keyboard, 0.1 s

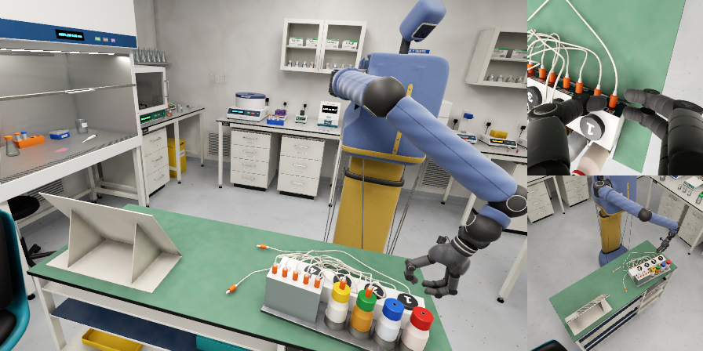R 531 630 689, -34 93 15, 91 36 -19, 24, tips 0 -24 159, 15 23 160, -15 23 160. Base. Camera 718, 2 38 92, 100 -6 0

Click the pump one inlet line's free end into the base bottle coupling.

> d2 r4 w1 x1
